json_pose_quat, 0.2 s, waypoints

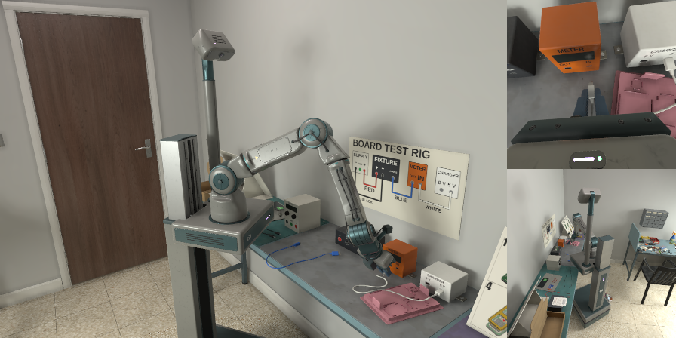R 643 27 42, 34 47 -81, 81 -59 0, 11. Base. Camera 647 -1090 701, -39 89 -26, 92 39 -4
{"arm": {"position": [0.643, 0.027, 0.042], "rotation": [0.141, -0.848, -0.432, -0.273], "gripper": 0.011}, "base": [0.000, 0.000, 0.000]}

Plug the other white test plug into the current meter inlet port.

{"arm": {"position": [0.646, 0.033, 0.042], "gripper": 0.006}}
